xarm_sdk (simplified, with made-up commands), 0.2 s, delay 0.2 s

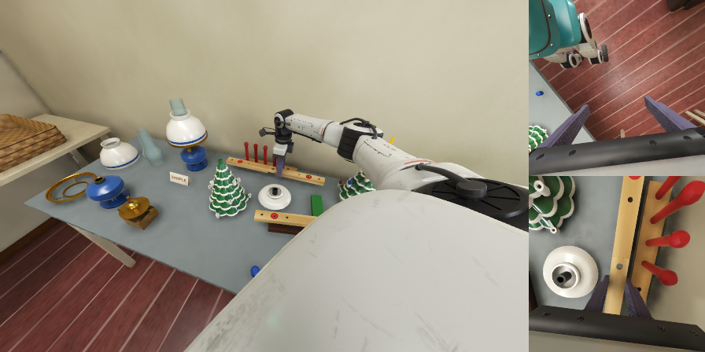R 506 -559 56, -1 -1 -100, 42 -91 0, 36. L 300 300 361, 0 0 -100, 0 100 0, 128. Base. Head -46 43. Camera 128 -60 606, 51 -52 -68, -72 -70 0
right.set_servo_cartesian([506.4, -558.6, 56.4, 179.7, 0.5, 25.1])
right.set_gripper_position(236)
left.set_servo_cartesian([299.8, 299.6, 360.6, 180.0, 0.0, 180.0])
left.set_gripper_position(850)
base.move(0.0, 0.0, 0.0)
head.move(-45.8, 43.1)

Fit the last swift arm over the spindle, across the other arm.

right.set_servo_cartesian([477.9, -571.4, 148.3, 180.2, 0.0, 26.1])
right.set_gripper_position(0)
left.set_servo_cartesian([299.5, 299.8, 360.6, 180.0, 0.0, 180.0])
